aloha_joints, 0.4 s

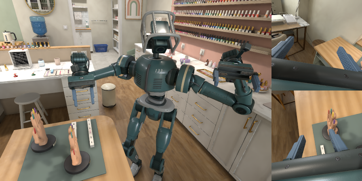R joints 77 34 -41 96 -103 91 5, 552 -122 291, 44 48 -76, 74 -68 0, 60. L joints 18 75 46 131 -110 88 30, 378 423 444, 97 11 -23, 10 -99 -2, 110. Torso joints 383. Base. Camera 957 333 652, -79 -40 -46, -47 88 3
[0.308, 1.302, 0.806, 2.292, -1.926, 1.536, 0.524, 1.00, 1.336, 0.601, -0.717, 1.684, -1.801, 1.586, 0.083, 0.54, 0.383, 0.000, 0.000, 0.000]

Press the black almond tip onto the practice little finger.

[0.307, 1.303, 0.805, 2.291, -1.926, 1.536, 0.525, 1.00, 1.366, 0.601, -0.707, 1.750, -1.777, 1.626, 0.159, 0.54, 0.383, 0.000, 0.000, 0.000]
